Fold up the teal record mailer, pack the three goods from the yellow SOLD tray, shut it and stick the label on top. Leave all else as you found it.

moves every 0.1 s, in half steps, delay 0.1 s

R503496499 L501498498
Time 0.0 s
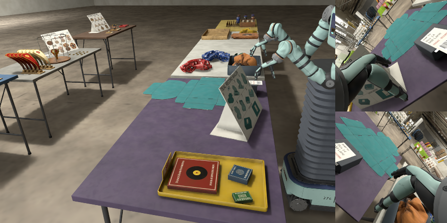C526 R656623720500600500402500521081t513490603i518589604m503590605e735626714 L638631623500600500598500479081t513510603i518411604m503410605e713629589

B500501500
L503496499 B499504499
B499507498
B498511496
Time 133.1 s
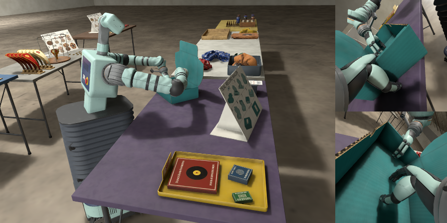C526 R510671674500600501486499599050t512510604i517571606m503575605e506623579 L491671713506599489454512588047t513488604i517429605m504429605e410626758

Lt500517499m500498500
Lt501516498
L496518509496500498500t500515499
hold
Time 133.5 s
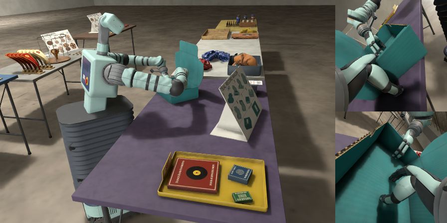C526 R510671674500600501486499599050t512510604i517571606m503575605e506623579 L491671713506599490454512588058t513497604i517426605m504426605e410626758

L496514509
L497502507
L498486504497500501500t500507499
L500464500500500500500t500496500
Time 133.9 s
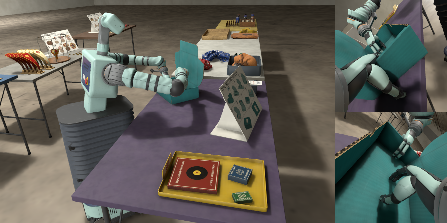C526 R510671674500600501486499599050t513510604i518570606m503574605e506623579 L491670713506599490454512588068t513507603i517426605m504426605e410625758

R500510496 L500450496502500501500t500490501
R501498494 L501446494505498504500t500490501
R503474493t500497500 L501446494508498506500
R505440494t500498500i500502500 L500446496509496504500
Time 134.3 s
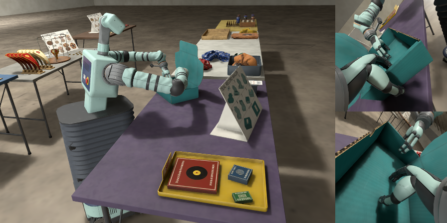C526 R510670674500600500486500599055t512506604i518573606m503574605e506623579 L491660713504600493453508588059t513497604i517426605m504426605e411620759

R504418491 L497446497509494504500
R506412487 L495450496506494505500
R507422485500502500500 L498456495505492504500
R505442485499504502500 L499464493504488502500
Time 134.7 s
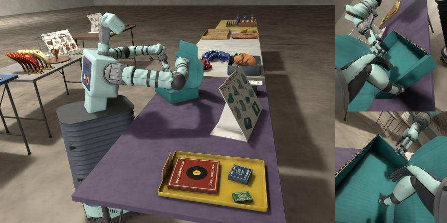C526 R512652671501600500486500599056t512505604i518573606m503574605e507611576 L491648712500600500448501585057t513496604i517426605m504426605e413609760

R500458480499510502500 L495472491502482501500
R494466475500520500500 L490476489500472500500
R489470471500528500500 L483478484498462499500
R483476468500532500500 L480478480498458499500
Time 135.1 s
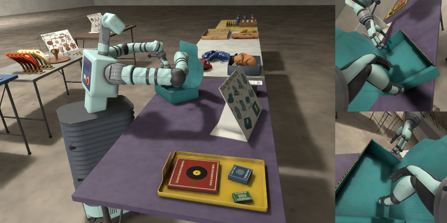C526 R512644666500600500500500600056t512505604i518573606m503574605e507605570 L489643710500600500431500573057t513496604i517426605m504426605e410604762

R482480468500532500500 L478482481500456500500
R483482468500534500500 L480486482500456500500
R483484468499534502500 L480486480498456499500
R483484470499534502500 L479486479500456500500
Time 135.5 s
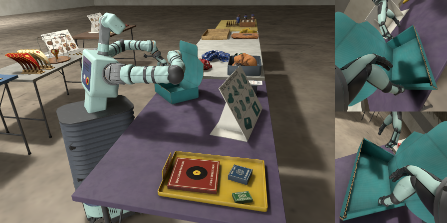C526 R509640660500600500523500597056t512505604i518573606m503574605e505600564 L485640706500600500413500549057t513496604i517426605m504426605e407599763

R483484470500534500500 L478486481500456500500
R484484473500530500500 L481486485500460500500
R487486479500524500500 L484488486500470500500
R492492488 L491494491497484501500
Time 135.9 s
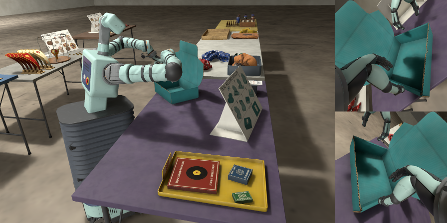C526 R505637653500600501547499588056t512505604i518573606m503574605e502594558 L481637702501600501402500518057t513496604i517426605m504426605e408593762

R497498497497504501500
L500498500500500500500
R497498501500500500500
hold
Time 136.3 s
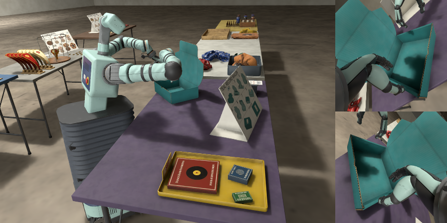C526 R505637653500600500549500587056t512505604i518573606m503574605e502594559 L481637702500600500401500516057t513496604i517426605m504426605e408592762

L496498498
hold
R498498499
R496496498 L496498500
hold
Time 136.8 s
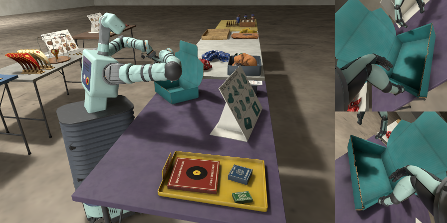C526 R505637653500600500549500587056t512505604i518573606m503574605e502594558 L481637702500600500401500516057t513496604i517426605m504426605e408592762

hold
hold
B499498497
B496492488
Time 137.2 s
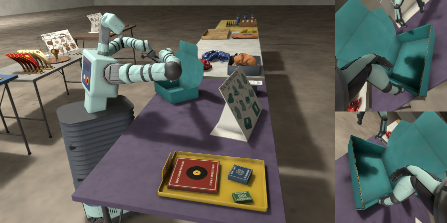C526 R505636653500600500549500587056t512505604i518573606m503574605e502594558 L480637702500600500401500516057t513496604i517426605m504426605e408592762

B490482475
B485472461
B480464448
B476458438
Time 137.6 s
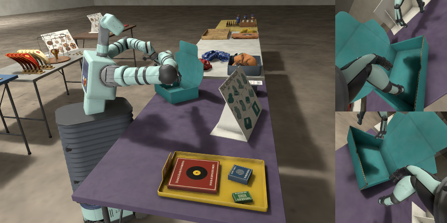C526 R506636632500600499557500582056t512505604i518574606m503574605e496594541 L486637683500600500403500525057t513496604i517426605m504426605e418592751

R498498495 B473453432
B471451429
B471450428
B472452430
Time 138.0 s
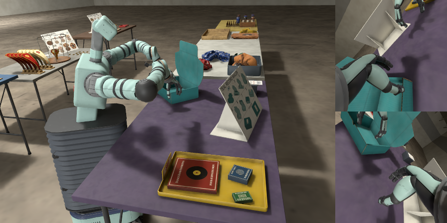C526 R500637575500600500575500567056t512505604i518574606m503574605e467594486 L493637629500600500412500547057t513496604i517426605m504426605e444592710

B474456435
B478461443
B483468455
L500500509 B488477468
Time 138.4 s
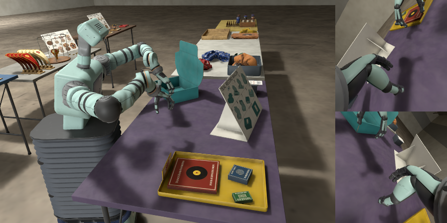C526 R488637538500600500584500554056t512505604i518574606m503574605e445594459 L490637593501600501421500561057t513496604i517426605m504426605e454592684

B493488482
B498493490
B501486483
B502472467
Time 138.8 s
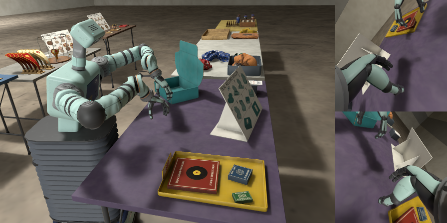C526 R484636527500600500587500549056t512505604i518574606m503574605e434594448 L489637582500600500424501565057t513496604i517426605m504426605e458593671

B502459452
B501452444
B501452443
B501459451
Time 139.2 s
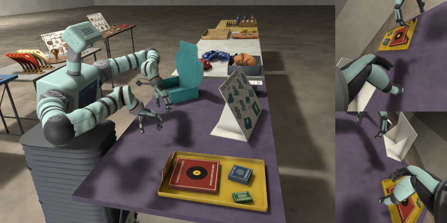C526 R475637489500600501594500535056t512505604i518574606m503574605e415594423 L488637543500600501435500576057t513496604i517426605m504426605e470592641

B501472465
B501487483
hold
hold
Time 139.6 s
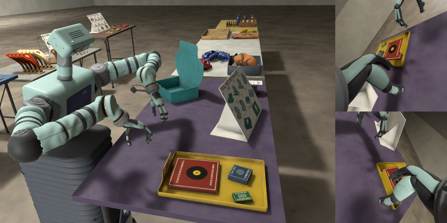C526 R467637471500600500596500527056t512505604i518574606m503574605e400594407 L485637524500600500442500581057t513496604i517426605m504426605e476592618

hold
hold
R515510476503508499500 L512508477500488500500
R536520464503518499500 L532520464497476501500
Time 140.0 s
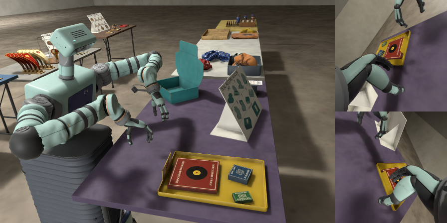C526 R469638470500600501597500525056t512505604i518574606m503574605e399595406 L487638522500600500439500579057t513496604i517426605m504426605e477593615

R551528455502524501500 L542528455497468501500
R556532448502528501500 L548532451497464501500
R555532446503528499500 L547532449496462500500
R555532446503528497500 L545530448496462500500
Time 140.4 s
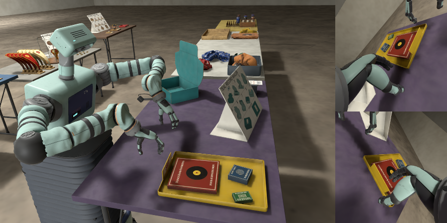C526 R480644461499600503600501508056t512505604i518574606m503574605e401598407 L496644513498600498423500564057t513496604i517426605m504426605e481596605

R555530446503528497500 L547532449496462500500
R555530446503528499500 L547532449496462500500
R557532447501528498500 L547532449496462500500
R556532448501528498500 L547532449498462499500
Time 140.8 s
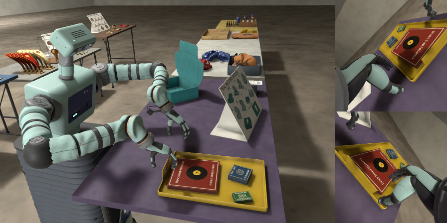C526 R494653447500600506599501485057t512505604i518574606m503574605e406605409 L508653500497600495407499536057t513496604i517426605m504426605e483602585

R550528452501526498500 L542528455498466499500
R539522461501522498500 L534522463496472498500
R522510479501512498500 L519512478496484498500
R509500495499504497500 L507502494
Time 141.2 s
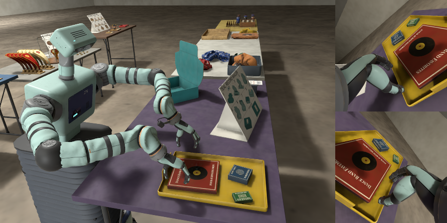C526 R503658438501600507595501470057t512505604i518574606m503574605e411608412 L515658491498600494401499516057t513496604i517426605m504426605e481606572

hold
hold
hold
hold
R511514494 L510514491500498500500
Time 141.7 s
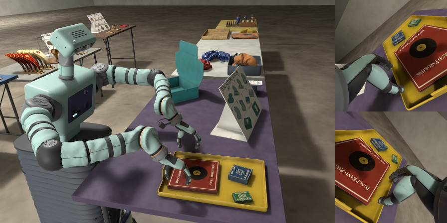C526 R503658438502600506595500470057t512505604i518574606m503574605e411608412 L516658491498600493401500516057t513496604i517426605m504426605e481606572

R522532490 L519532482
R518540493 L515540485
R510538498 L506538492
R502532501 L501532498
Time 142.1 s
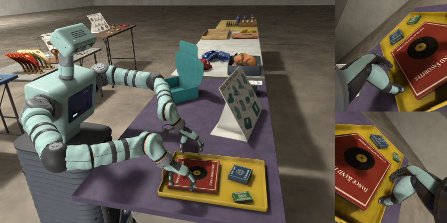C526 R507666436502600507595500470057t512505604i518574606m503574605e414614415 L519666488498600494401499515057t513496604i517426605m504426605e480611567

R498524504 L497524501
R498512510 L496514498
R501502513 L495504491
R502498514 L494498489
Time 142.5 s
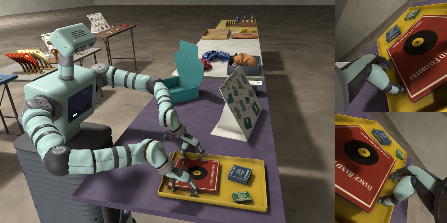C526 R507671437502600506595500470056t512505604i518574606m503574605e414616415 L519671487498600493401499515057t513496604i517426605m504426605e479614566

R502496514 L496496489
R501496513 L495496491
R501496513t503499500i501501499 L494496493
Rt505499500 L494496493t504500500i502499500
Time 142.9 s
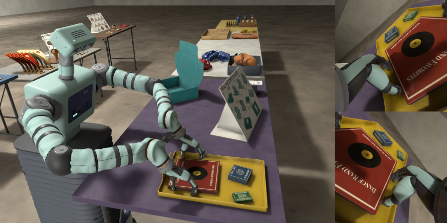C526 R508671439502600506595500469056t509505604i516574606m503574605e415616416 L519671485499600494401500515057t509495604i516426605m504426605e478614564

Lt505500501i502499501
Rt506499500 Lt507500501i503499501
Rt507498501
Rt508498501i503501501m501501501 L495496498t508501500
R500488511 L495488498t505496500i503502500m500502500
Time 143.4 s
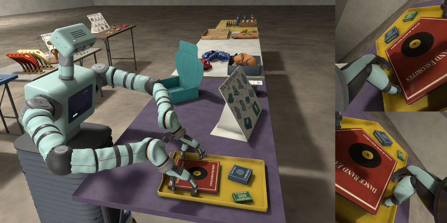C526 R508671439502600506595500469056t509505604i516574605m503574605e415616416 L519671485499600494401500515057t509495605i515425606m504426605e478614564

R500480511t509498500 L495480496t504487500i502508500m500505500
R501472512t509498500i504500500 L494472495t504480498i502513499m500507499
R500464511t504504500i502498500m499498499 L493466497t505487500i502510500m500503500e501480494
R500458511t503512500i501493500m499495499 L493460497t504498500i502505500m500499500
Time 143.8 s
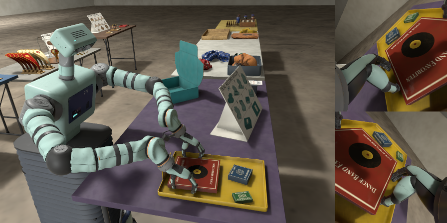C526 R508668439502600506595500469058t510504604i516574606m504575606e415615416 L519668485499600494401500515044t509486604i515428605m504430605e478612564

R500452511t503518499i501490500m500494499e508474501 L493452497t503506501i502501500
R500438511t504511500i501493500m500497500 L493438497t503508500i502499500m500497500
R499426513t504502500i502498500m500501500 L492428499t503508500i502498500
R495432515t503495501i502502500 L491432500t503507500i502497500m500498500
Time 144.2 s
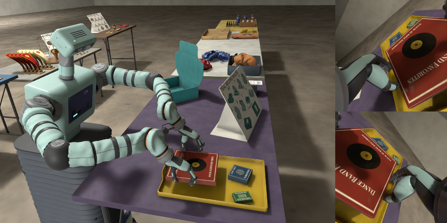C526 R508659439502600506595500469040t510517604i516568606m504570605e415609415 L519659485499600493401500515041t510484604i515432605m504429605e479607565

R494444517t503494501i502502500m500502500 L489444504t503506500i502497500
R489462526t503493500i502503500m500502500 L484462511t504506501m500499500
R479476537502500501500t503494500i502503500 L477476522500504500500i503497500
R466482551502502501500t504494500 L467482535m500499500
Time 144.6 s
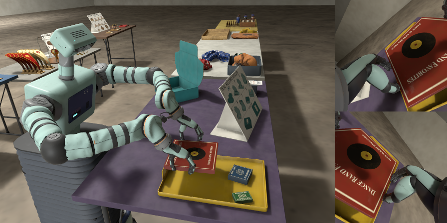C526 R506647441502600506595500469046t509512604i515570605m503572605e414603414 L517648487499600494401500515049t509490604i515429605m504427605e481600570

R457482562i502502500m500501500 L459484547499504502500t504504500
R450484572500502500500t504495500 L452486558499506502500
R444486580500502500500i503502500 L447488564e506482566
R441488583502502501500 L443490569500506500500
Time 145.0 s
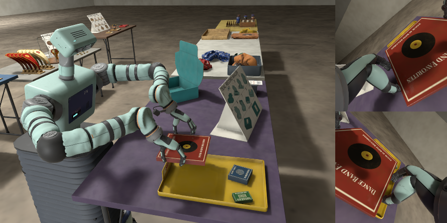C526 R498645451502600506594500466050t509510604i515571605m503573605e413601413 L510645497499600493402500518051t509491604i515428605m504427605e483598580

R440490585502502501500 L442490571i502498500
R442490581502502501500 L444490567501506503500
R444492576502502501500 L446490561501506503500
R450492568500502500500i502502500 L454490554499504502500
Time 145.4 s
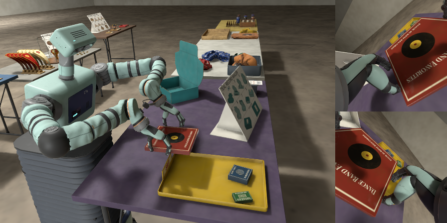C526 R485644467503600506593499464051t509509604i515572605m503573605e415598414 L499644513499600493402501521052t509492604i515428605m504427605e482594595

R459490556499502502500 L461492544499504502500
R477492538 L474494524
hold
hold
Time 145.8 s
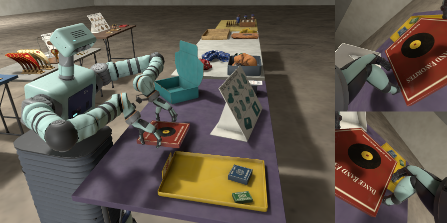C526 R477643478503600506592500462051t508509604i515572605m503573605e419595418 L491643523499600493403500523052t508492604i515428605m504427605e480592605

hold
L495494496
B499507509
B498520526
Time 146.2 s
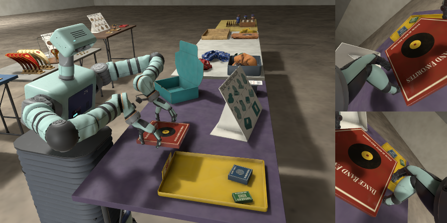C526 R477643478502600506592500462051t508509604i515572605m503573605e421595420 L492643523498600493403500522052t508492604i515428605m504427605e480592607

B496532542
B495541554
B494546562
B493547563
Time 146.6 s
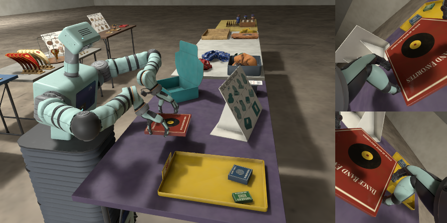C526 R486644504501600506596500473051t508509604i515572605m503573605e436595438 L495643550499600493401500511052t508492604i515428605m504427605e474592632

B494543558
B496536548
B497524533
B499512516
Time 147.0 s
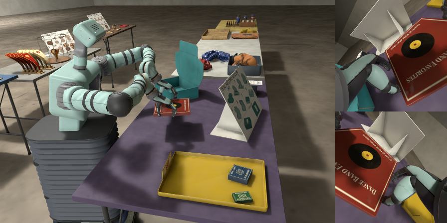C526 R493643545500600506599500490051t508509604i515572605m503573605e454595470 L494643593500600492400500494052t508492604i515428605m504427605e460592667

B502508510
B505514520
B509524535
B512534548
